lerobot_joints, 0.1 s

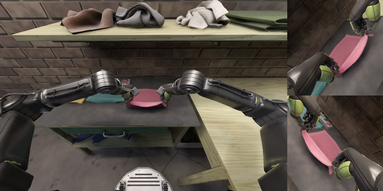R joints 75 45 -69 123 57 -83 54, 454 -113 885, -1 0 -100, 94 33 -1, 1, tips 16 44 121, 21 59 125, 5 60 124, -13 55 122, -27 57 109. L joints 79 40 -74 121 55 -83 58, 457 79 887, 1 1 -100, -93 36 -1, 0, tips 18 -46 122, 23 -59 126, 4 -55 125, -13 -51 122, -28 -53 109. Torso joints 308. Base. Head 0 45. Camera 104 0 1279, 71 0 -71, 0 -100 0
{"right_j1.pos": 75.1, "right_j2.pos": 45.2, "right_j3.pos": -69.1, "right_j4.pos": 123.1, "right_j5.pos": 56.9, "right_j6.pos": -83.1, "right_j7.pos": 54.4, "right_grip.pos": 1, "right_thumb_x.pos": 15.7, "right_thumb_y.pos": 43.8, "right_thumb_z.pos": 121.4, "right_index_x.pos": 20.6, "right_index_y.pos": 59.3, "right_index_z.pos": 124.9, "right_middle_x.pos": 4.6, "right_middle_y.pos": 60.4, "right_middle_z.pos": 124.4, "right_ring_x.pos": -13.0, "right_ring_y.pos": 55.0, "right_ring_z.pos": 122.0, "right_little_x.pos": -27.2, "right_little_y.pos": 57.1, "right_little_z.pos": 109.2, "left_j1.pos": 78.6, "left_j2.pos": 39.9, "left_j3.pos": -73.5, "left_j4.pos": 121.5, "left_j5.pos": 55.1, "left_j6.pos": -82.5, "left_j7.pos": 57.6, "left_grip.pos": 0, "left_thumb_x.pos": 17.5, "left_thumb_y.pos": -46.0, "left_thumb_z.pos": 121.7, "left_index_x.pos": 23.1, "left_index_y.pos": -59.0, "left_index_z.pos": 125.9, "left_middle_x.pos": 3.7, "left_middle_y.pos": -54.7, "left_middle_z.pos": 124.5, "left_ring_x.pos": -12.7, "left_ring_y.pos": -51.4, "left_ring_z.pos": 121.7, "left_little_x.pos": -27.7, "left_little_y.pos": -53.0, "left_little_z.pos": 109.3, "t1.pos": 308.0, "forward.pos": 0.0, "left.pos": 0.0, "turn_left.pos": 0.0, "pan.pos": -0.1, "tilt.pos": 45.0}

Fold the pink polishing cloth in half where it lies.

{"right_j1.pos": 76.1, "right_j2.pos": 44.0, "right_j3.pos": -68.7, "right_j4.pos": 119.1, "right_j5.pos": 57.8, "right_j6.pos": -82.3, "right_j7.pos": 51.8, "right_grip.pos": 0, "right_thumb_x.pos": 18.2, "right_thumb_y.pos": 63.1, "right_thumb_z.pos": 111.9, "right_index_x.pos": 20.6, "right_index_y.pos": 44.6, "right_index_z.pos": 119.6, "right_middle_x.pos": 4.0, "right_middle_y.pos": 54.8, "right_middle_z.pos": 122.3, "right_ring_x.pos": -13.0, "right_ring_y.pos": 55.4, "right_ring_z.pos": 122.0, "right_little_x.pos": -27.1, "right_little_y.pos": 56.6, "right_little_z.pos": 109.2, "left_j1.pos": 80.5, "left_j2.pos": 39.1, "left_j3.pos": -74.3, "left_j4.pos": 117.5, "left_j5.pos": 56.5, "left_j6.pos": -80.7, "left_j7.pos": 55.4, "left_grip.pos": 0, "left_thumb_x.pos": 18.3, "left_thumb_y.pos": -66.9, "left_thumb_z.pos": 111.2, "left_index_x.pos": 19.9, "left_index_y.pos": -40.5, "left_index_z.pos": 118.9, "left_middle_x.pos": 4.5, "left_middle_y.pos": -48.4, "left_middle_z.pos": 121.7, "left_ring_x.pos": -12.6, "left_ring_y.pos": -50.8, "left_ring_z.pos": 121.7, "left_little_x.pos": -27.6, "left_little_y.pos": -53.0, "left_little_z.pos": 109.3, "t1.pos": 308.0, "forward.pos": 0.0, "left.pos": 0.1, "turn_left.pos": 0.0, "pan.pos": -0.2, "tilt.pos": 45.0}
